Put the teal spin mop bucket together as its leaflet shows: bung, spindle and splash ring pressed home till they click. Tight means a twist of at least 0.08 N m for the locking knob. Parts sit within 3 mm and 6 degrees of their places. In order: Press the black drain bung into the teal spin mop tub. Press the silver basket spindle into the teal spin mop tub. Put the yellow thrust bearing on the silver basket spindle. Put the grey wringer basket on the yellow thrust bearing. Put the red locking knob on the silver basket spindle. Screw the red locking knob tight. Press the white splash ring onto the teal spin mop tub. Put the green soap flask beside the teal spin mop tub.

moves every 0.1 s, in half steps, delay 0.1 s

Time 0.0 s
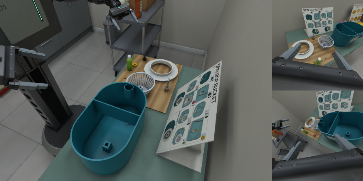C547 R426586352572555541529530409110e337571283 L492604469551548428416511448110e437595572

hold
R500494500 L500496500
R500482500e500482500 L500482500e500482500
R500466500e500466500 L500466500e500466500
R500450500e500452500 L500450500e502450500
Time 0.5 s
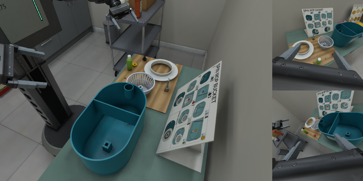C547 R427582351572555541529530409110e337568283 L492601469551548428416511448110e438592572

R498444500e504450500 L498444500e504444502
R500446500e502450500 L498444500e504444502
R500454500e500454500 L500454500e500454500
R500456500e500454500 L502456500e500456500
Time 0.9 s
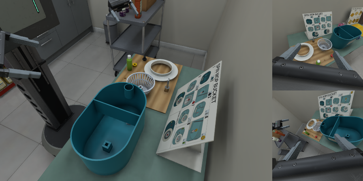C547 R426573351572555541529530409110e337560283 L492591469551548429416511448110e438583572

R500456500e500456500 L500458500e498458500
R500456500e500456500 L500456500e498458500
R500464500e496460500 L500464500e494466498
R500478500e496472500 L500476500e494480500
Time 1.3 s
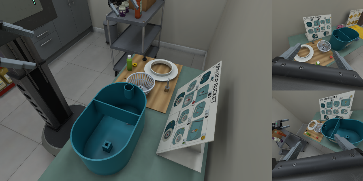C547 R426564351572555541529530409110e337552283 L492583469551548428416511448110e438574572

hold
hold
R500498500
hold
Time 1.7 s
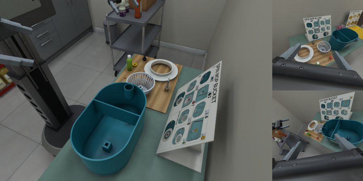C547 R426563351572555541529530409110e337548283 L492581469551548428416511448110e437572572

hold
L508518504506488504500
L518536511512476510460
L525548515514468514460
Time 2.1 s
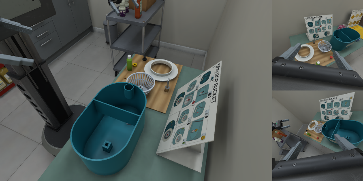C547 R426562352572555541529530409110e337548283 L493584470554552434419510442107e440568571

L527550515514466514460
L525550517513466516460
L523550517513466516466e568508440
L523550517513466518500e570504438
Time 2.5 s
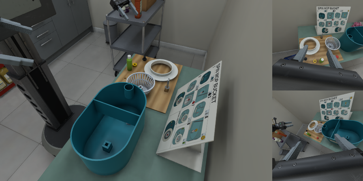C547 R426563352572555541529530409110e337548283 L498594473561564453434508425050e451565564

L524550513513466518500e572482442
L522546513511468518500e564454450
L520544515509468516500e555440458
L518544515507468518500e550438458
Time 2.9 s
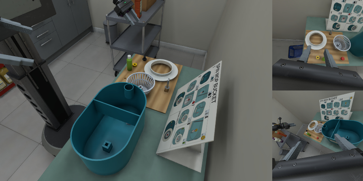C547 R427563351572555541529530409110e337548283 L503604475561574471451507413044e463558555

L517548517507468520500e546442456
L519550517507466520500e544452451
L519550517507466520500e538468447
L518550515505466522500e532480451
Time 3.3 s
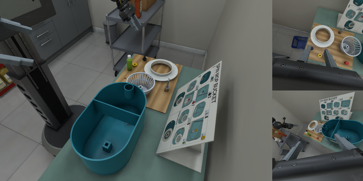C547 R426562352572555541529530409110e337548283 L507612478557581486469506405044e470551548

L518550515503466522500e526488457
L516548513501466522500e523490465
L516548513499466520500e519492463
L516548513499464520500e519496467
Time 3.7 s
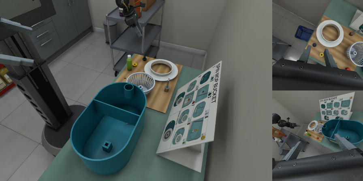C547 R426563351572555541529530409110e337548283 L510622481545589500491505401044e475547540

L518548511497466520500e515496469
L518548509495466522500e515492471
L516548511495466522500e513496472
L514546510493466520500e511498474
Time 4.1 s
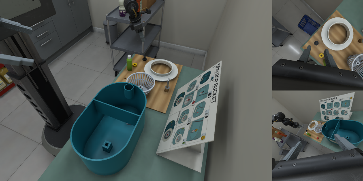C547 R426563352572555541529530409110e337548283 L514632483531595507514503401044e478546533

L514546508493466520500e511506472
L514548508491466518500e509516476
L514548504491466518500
L514546504489466518500
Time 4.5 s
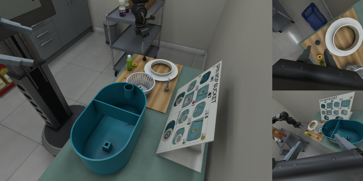C547 R426562351572555541529530409110e337548283 L517642484514599508540502408044e481549527

L510550504487466518500
L508546502487468516500
L504544500488472514500
L500530498492480508500
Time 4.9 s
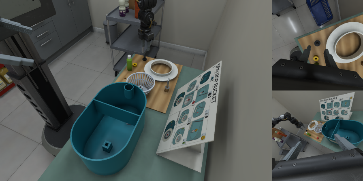C547 R426562352572555541529530409110e337548283 L519651485503600503557501418044e481554524

L500514500496490504500
hold
hold
L498500500
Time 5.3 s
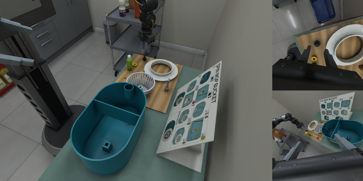C547 R426562351572555541529530409110e337548283 L519653485500600500562500422044e481556523

L498506500
L498524502
L498544502
L496560502
L498562500
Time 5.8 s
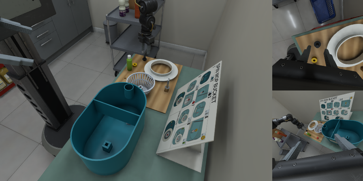C547 R426562352572555541529530409110e337548283 L518658485500600500562500422044e481559522

L500550500
L500532500
L498516500
hold
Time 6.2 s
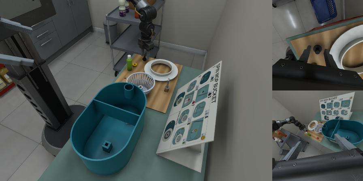C547 R427563351572555541529530409110e337548283 L518668485500600500562500422044e480565519

hold
L500498500500500500460
L502498500500500500460
L502498500500500500460
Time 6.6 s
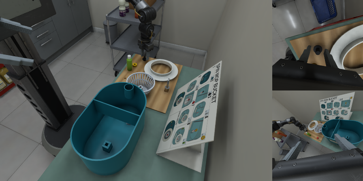C547 R426562352572555541529530409110e337548283 L518669485500600500562500422038e480565519

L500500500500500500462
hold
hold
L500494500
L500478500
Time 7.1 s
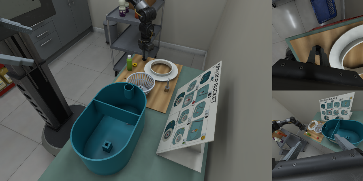C547 R426562352572555541529530409110e337548283 L518668485500600500562500422014e480565519

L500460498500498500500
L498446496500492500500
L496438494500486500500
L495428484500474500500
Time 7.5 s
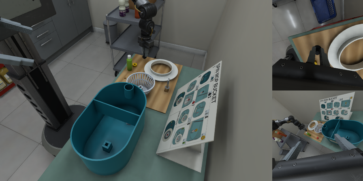C547 R427562352572555541529530409110e337548283 L518662485500600500564500423015e481562521

L491422472500466500500e506458506
L485422461500460502500
L484422455500460502500e510456488
L484424453500460502500e511448482
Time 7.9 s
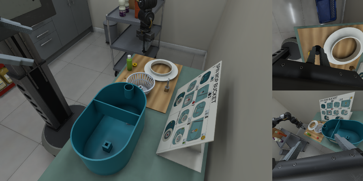C547 R426563352572555541529530409110e337548283 L516647480501600500579499438014e481554523

L486424455500462500500e515438477
Re502500500 L484426455500460500500e511434472
L484426453500460502500e509432470
L484426453500460502500e507430466
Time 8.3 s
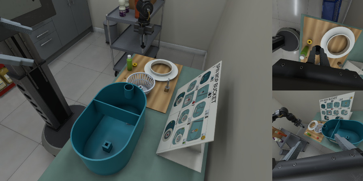C547 R426562351572555541529530409110e337548283 L513632471501600500592499462014e483543520

L484430455500462502500e503430468
L485440463502468500500e501440470
L489456474502478500500e499454478
L494476486500488500500
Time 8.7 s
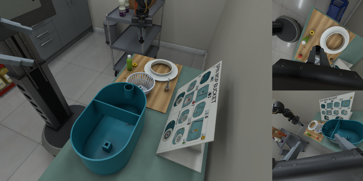C547 R426563351572555541529530409110e337549283 L510619462500600500599500486014e484530513

hold
hold
hold
hold
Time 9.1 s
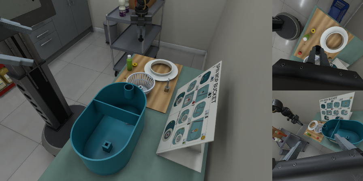C547 R427562352572555541529530409110e337548283 L509616461500600500600500492014e484527512

B501500495
B504500483
B507500467
R500502496e490484500 L502500494 B511500451
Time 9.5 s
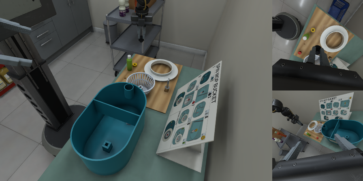C547 R424562349574555539526530408110e331548283 L510616456500600500599500489014e488527505

R498502492e484480499 B513499439
Re486482500 L500500492 B515499431
L496500496 B516499427
B517499427
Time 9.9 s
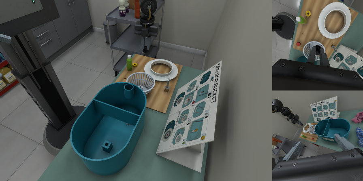C547 R411563333579555525510530405110e304545286 L515616423500600500596500471014e502527474

B516499429
B514499435
B512499445
L500498502 B510500458
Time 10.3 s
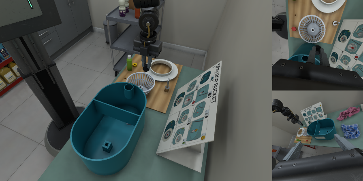C547 R395563321583555511493530405110e285545292 L513616390500600500589500455014e509527448

L500498504 B506500474
R504498504e510512496
Re514520494 L504500508
hold
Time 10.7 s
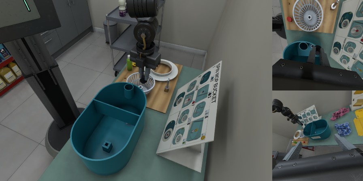C547 R387563315583555504485530406110e275546297 L510615375500600500585500447014e512527432

hold
hold
hold
hold
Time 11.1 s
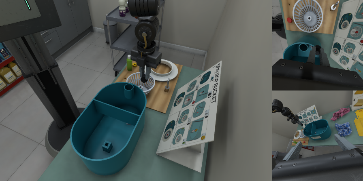C547 R388562316583555504485530406110e276548296 L511616376500600500585500447014e512526433

R500500502
hold
hold
hold
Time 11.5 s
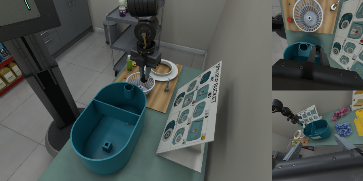C547 R388562316583555504485530406110e276548296 L511616376500600500585500447014e512526433

L484504485500490500500e495496484
L471510471500478500500e489494468
L459518459500468500500e484498451
L458524454500466500500
